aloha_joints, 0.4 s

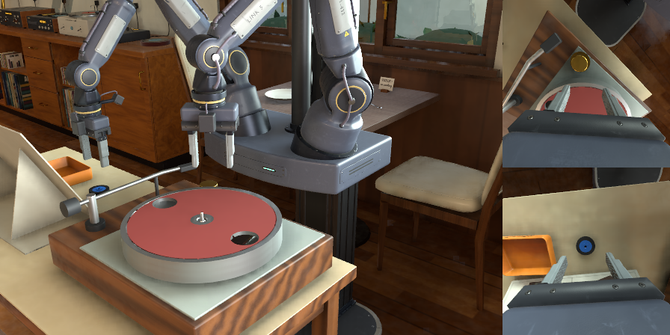R joints 0 31 -22 106 -13 39 -8, 429 -329 99, -1 0 -100, 0 100 0, 74. L joints -43 29 -28 109 -7 51 59, 406 103 190, 0 0 -100, -60 80 0, 62. Torso joints 523. Base. Camera 1108 873 593, -68 -64 -37, -68 74 -3
[-0.749, 0.508, -0.489, 1.905, -0.126, 0.889, 1.026, 0.56, -0.003, 0.547, -0.378, 1.851, -0.227, 0.684, -0.143, 0.67, 0.523, 0.000, 0.000, 0.000]

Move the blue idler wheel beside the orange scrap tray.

[-0.511, 0.473, -0.464, 1.808, -0.173, 0.938, 0.610, 0.34, 0.051, 0.635, -0.365, 1.839, -0.215, 0.593, -0.164, 0.67, 0.523, 0.000, 0.000, 0.000]
